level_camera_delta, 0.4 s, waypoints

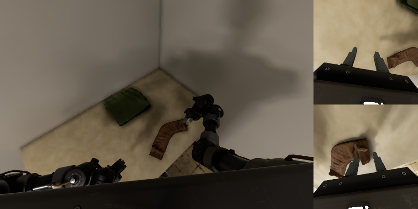R 206 767 404, -25 97 -6, 94 26 22, 41. L -196 717 116, -3 93 38, 77 -22 60, 51. Base. Head -5 55. Camera 1629, 0 82 57, 100 0 0

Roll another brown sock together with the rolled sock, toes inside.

R491538498496500520504 L500500500 B500500500
